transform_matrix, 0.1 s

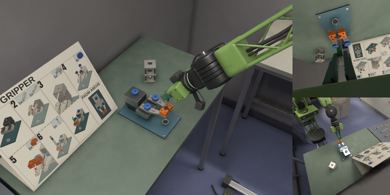R 1010 39 150, 60 -13 -79, 22 98 1, 15. Base. Camera 821 670 844, 26 -63 -73, -93 -36 -1
matrix: -0.768 0.218 0.602 1.010 0.177 0.976 -0.127 0.039 -0.616 0.009 -0.788 0.150; gripper: 0.015
base: 0.000 0.000 0.000

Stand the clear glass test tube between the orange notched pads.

matrix: -0.768 0.218 0.602 1.010 0.177 0.976 -0.127 0.039 -0.615 0.010 -0.788 0.137; gripper: 0.000
